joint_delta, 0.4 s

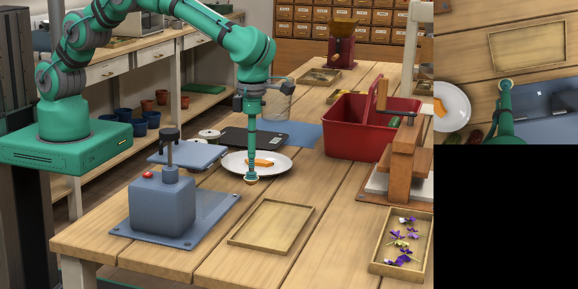R joints 14 40 6 66 -23 79 -36, 714 -162 69, 2 -2 -100, 0 -100 2, 0. Torso joints 530. Camera 1154 -1427 612, -37 87 -32, 92 39 0

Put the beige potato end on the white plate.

R424417536592521454591500
